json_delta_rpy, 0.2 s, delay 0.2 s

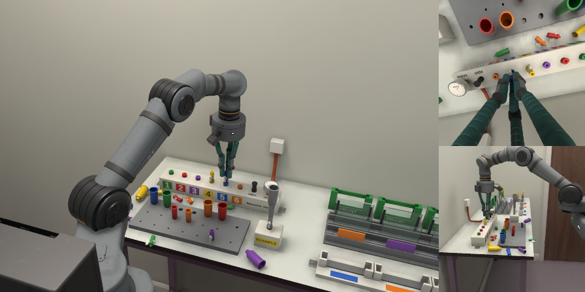R 644 -86 921, 0 1 -100, -49 87 1, 12. Base. Camera -390 -394 1641, 82 27 -50, 32 -95 2

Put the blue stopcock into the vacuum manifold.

{"arm": {"position": {"x": -0.2, "y": 0.0, "z": -6.9}, "grip": 0.00}}
